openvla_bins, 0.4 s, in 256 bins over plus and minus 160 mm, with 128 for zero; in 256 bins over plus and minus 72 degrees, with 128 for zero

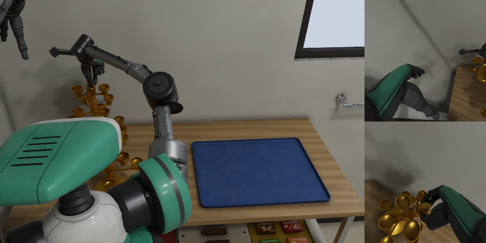R -347 -147 1350, 0 81 58, -5 -58 81, 14, tips 12 33 123, 24 66 124, 5 58 121, -10 43 56, -22 42 51. L -443 -196 920, -10 76 64, 75 48 -46, 96, tips 15 12 123, 21 -106 124, 4 -106 125, -13 -107 122, -28 -104 102. Base. Camera 967, 1 -81 -58

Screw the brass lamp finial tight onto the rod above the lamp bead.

128 128 128 127 129 129 0 129 127 129 128 127 127 128 131 130 128 128 128 128 128 128 128 128 128 128 128 128 255 128 128 128 128 128 128 128 128 128 128 128 128 128 128 128 128 128 128
